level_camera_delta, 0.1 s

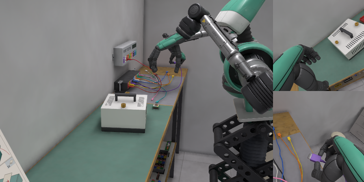R 254 386 1804, -21 89 41, 90 1 44, 7, tips 18 31 107, 18 61 108, 7 45 63, -10 43 56, -22 42 51. L 109 231 997, 0 100 0, 97 0 -23, 61, tips 15 -9 125, 21 -85 126, 4 -85 125, -12 -86 122, -27 -87 110. Base. Camera 538, 0 30 95, 100 -1 0

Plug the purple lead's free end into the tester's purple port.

R482485455500482500493t500509496i502491495m500500500r500500500l500500500 L500500500500500500501t500500500i500501500m500500500r500500500l500500500 B500500500
